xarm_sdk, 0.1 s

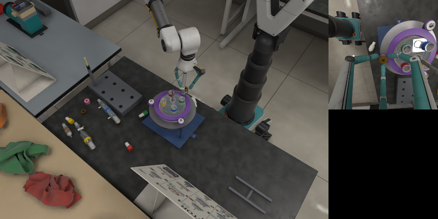R 426 -121 179, 0 0 -100, 89 -46 0, 35, tips 0 -24 200, 21 12 200, -21 12 200. Base. Camera 1001 399 1130, -37 -43 -82, -74 67 -2
arm.set_servo_cartesian([426.2, -121.0, 179.2, 179.9, -0.2, 62.8])
arm.set_gripper_position(168)
arm.move_thumb(0.0, -23.6, 199.7)
arm.move_index(20.6, 11.7, 199.5)
arm.move_middle(-20.5, 11.9, 199.5)
base.move(0.0, 0.0, 0.0)

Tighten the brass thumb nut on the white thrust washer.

arm.set_servo_cartesian([426.2, -121.0, 179.3, 179.9, -0.2, 62.8])
arm.set_gripper_position(153)
arm.move_thumb(0.0, -20.6, 199.7)
arm.move_index(17.6, 10.7, 199.5)
arm.move_middle(-18.5, 10.9, 199.5)
base.move(0.0, 0.2, 0.0)
